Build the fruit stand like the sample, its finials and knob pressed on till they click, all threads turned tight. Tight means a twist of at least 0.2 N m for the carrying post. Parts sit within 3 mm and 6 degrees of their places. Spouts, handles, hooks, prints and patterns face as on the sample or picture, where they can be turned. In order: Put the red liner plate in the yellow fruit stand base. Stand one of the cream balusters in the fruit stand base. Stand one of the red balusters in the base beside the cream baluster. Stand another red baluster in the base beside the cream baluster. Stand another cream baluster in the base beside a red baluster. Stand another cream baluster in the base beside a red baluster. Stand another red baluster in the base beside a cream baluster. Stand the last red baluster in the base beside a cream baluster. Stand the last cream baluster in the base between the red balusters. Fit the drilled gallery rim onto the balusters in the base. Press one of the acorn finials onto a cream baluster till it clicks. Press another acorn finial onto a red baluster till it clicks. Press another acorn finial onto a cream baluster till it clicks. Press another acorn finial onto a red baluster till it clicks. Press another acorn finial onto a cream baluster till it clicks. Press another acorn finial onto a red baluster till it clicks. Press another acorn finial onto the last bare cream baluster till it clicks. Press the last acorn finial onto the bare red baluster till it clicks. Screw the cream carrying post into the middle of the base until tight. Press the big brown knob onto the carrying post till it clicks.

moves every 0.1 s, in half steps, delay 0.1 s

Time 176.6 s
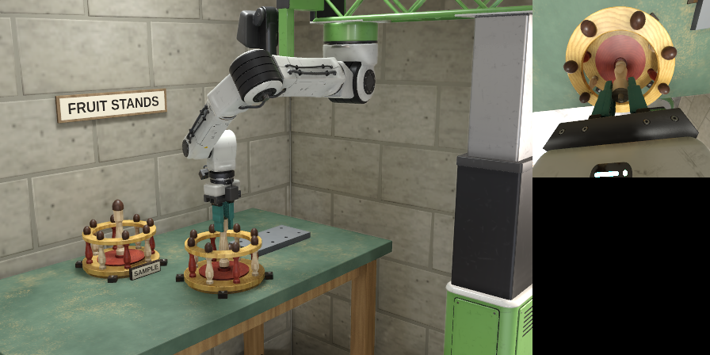C512 R471620639501600500565500576026e496514577

R498504499502500501508
hold
hold
hold
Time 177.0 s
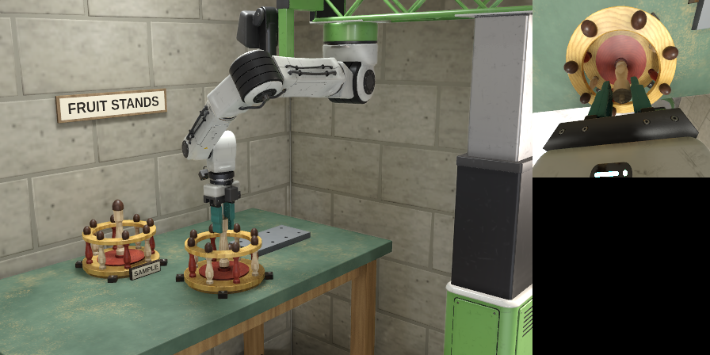C512 R471620639501600500565500576034e496514576

R501496503
R501494503499496502500
R500496500499474502500
R500498500500446500500
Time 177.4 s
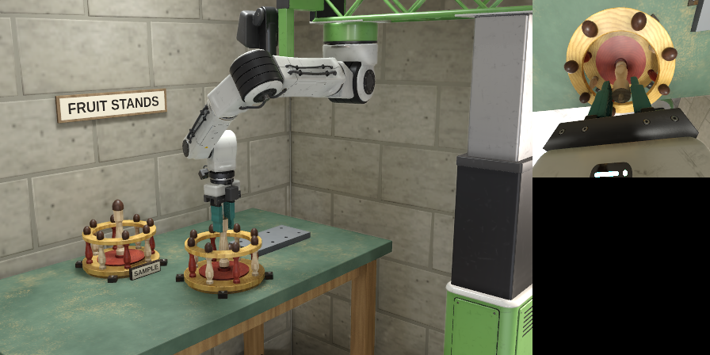C512 R471620639500600500562500578034e496514576

R500500500500418500500
R500500500500400500500
R500500500500392500500
R500500500500390500500
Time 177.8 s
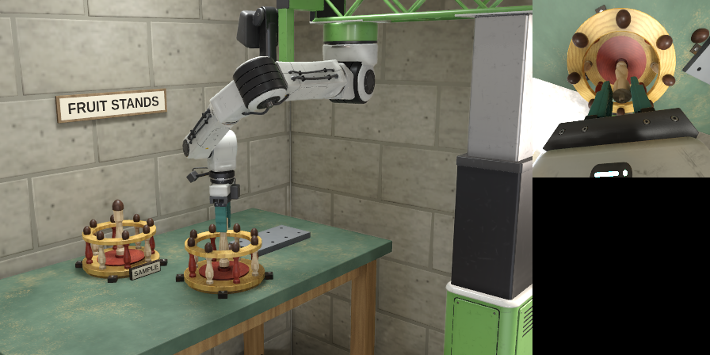C512 R471620639500600500505500600034e498517575

R500500500500392500500e510520492
R500500500500392500500
R501500498500390500500
R502500501500390500500
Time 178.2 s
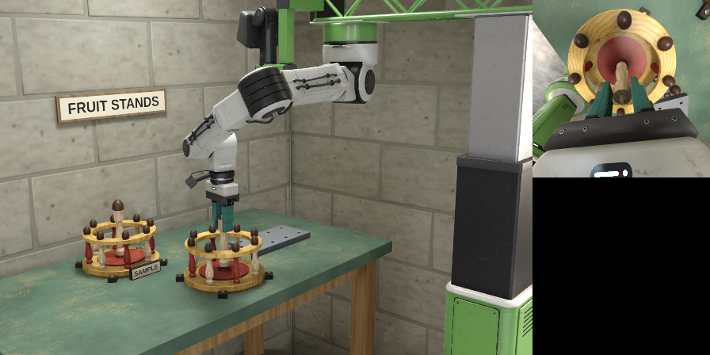C512 R471620639500600500432500574034e501522572

R500498500500390500500e509522496
R500500500500390500500
R500500500500390500500
R502500501500390500500
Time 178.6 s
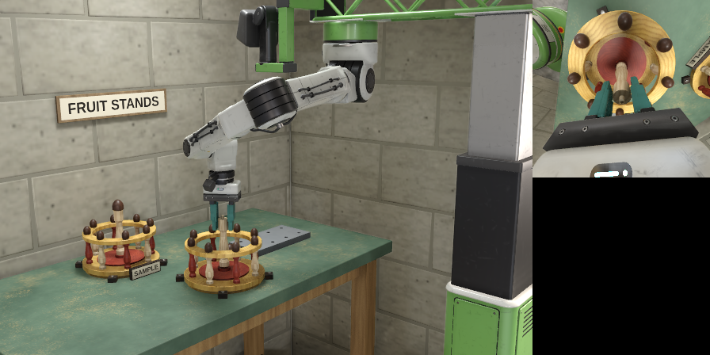C512 R471620639500600500400500503034e504528571

R500498500500390500500
R500500500501390498500e514530497
R500500500500390500500
R500500500500392500500
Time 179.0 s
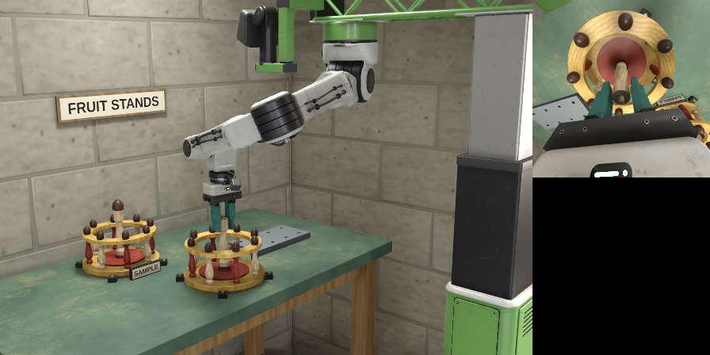C512 R471619639500600500429500430034e507535569

R502500501500392500500
R500500500500390500500
R500500500500390500500e518540502
R500500500500390500500
